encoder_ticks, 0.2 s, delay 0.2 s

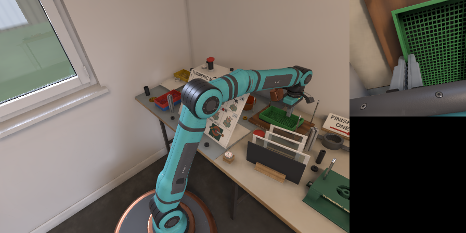R joints 4 20 85 0 74 -98, 851 -50 47, 0 -1 -100, -100 -9 0, 3. Base. Camera -16 -495 754, 33 73 -60, 85 -51 -15
2088,2279,3021,2044,2891,928,3,0,0,2048

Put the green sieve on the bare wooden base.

2088,2279,3023,2045,2889,929,24,0,0,2048
